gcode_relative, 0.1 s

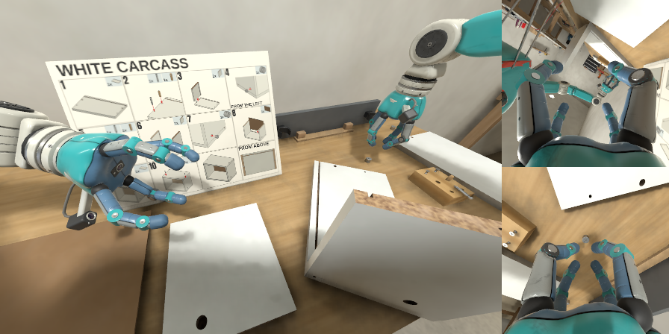R 554 -334 74, 1 0 -100, 96 28 1, 28, tips 0 -21 123, 21 0 123, 0 21 123, -21 0 123. L 310 109 155, -9 -95 -30, 20 28 -94, 86, tips 0 50 123, 49 0 123, 0 -50 123, -50 0 123. Base. Head 2 42. Camera 160 3 324, 74 3 -67, 3 -100 0

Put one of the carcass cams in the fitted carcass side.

T1 G91 G1 X-0.1 Y0.0 Z-8.8 A0.0 B0.1 C-5.2 S27.6
